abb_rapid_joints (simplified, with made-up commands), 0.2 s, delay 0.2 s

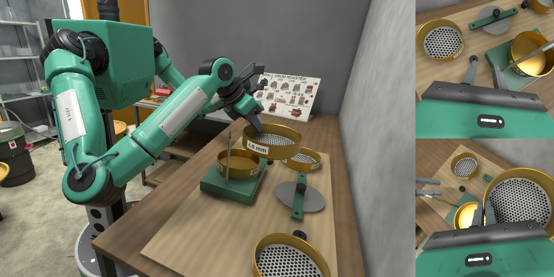R joints 41 37 -28 117 -129 86 13, 631 -195 243, 57 36 -74, 54 -84 0, 5. L joints 36 17 -35 105 -139 79 -3, 639 21 148, 45 -52 -73, -76 -65 0, 34. Torso joints 680. Base. Camera 610 -815 467, -19 89 -41, 98 22 3
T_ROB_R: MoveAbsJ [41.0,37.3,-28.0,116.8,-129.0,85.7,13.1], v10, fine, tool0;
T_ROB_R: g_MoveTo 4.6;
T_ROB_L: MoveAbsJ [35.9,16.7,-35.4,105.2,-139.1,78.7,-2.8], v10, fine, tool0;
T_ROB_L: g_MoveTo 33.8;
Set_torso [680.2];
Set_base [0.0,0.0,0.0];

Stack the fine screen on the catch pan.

T_ROB_R: MoveAbsJ [39.2,31.7,-35.3,122.2,-135.0,85.9,16.5], v300, fine, tool0;
T_ROB_R: g_MoveTo 0.0;
T_ROB_L: MoveAbsJ [41.2,12.0,-35.7,87.9,-141.4,70.4,-6.1], v400, fine, tool0;
